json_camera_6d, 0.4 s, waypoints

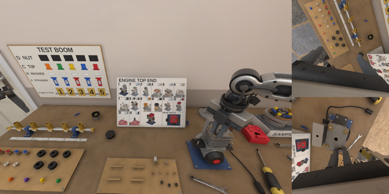R 268 132 417, 0 83 56, 46 49 -74, 14. L -415 66 309, -15 66 74, 63 -51 58, 110. Base. Camera 537, 0 -83 -55
{"right": {"position": [0.268, 0.132, 0.417], "rotation": [0.888, -0.258, 0.381, 0.460, 0.493, -0.738], "gripper": 0.014}, "left": {"position": [-0.415, 0.066, 0.309], "rotation": [-0.759, -0.557, 0.338, 0.634, -0.511, 0.581], "gripper": 0.110}, "base": [0.000, 0.000, 0.000]}

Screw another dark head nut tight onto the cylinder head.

{"right": {"position": [0.268, 0.130, 0.415], "rotation": [0.888, -0.258, 0.381, 0.460, 0.493, -0.738], "gripper": 0.025}, "left": {"position": [-0.415, 0.066, 0.308], "rotation": [-0.759, -0.557, 0.338, 0.634, -0.511, 0.581], "gripper": 0.110}, "base": [0.000, 0.000, 0.000]}
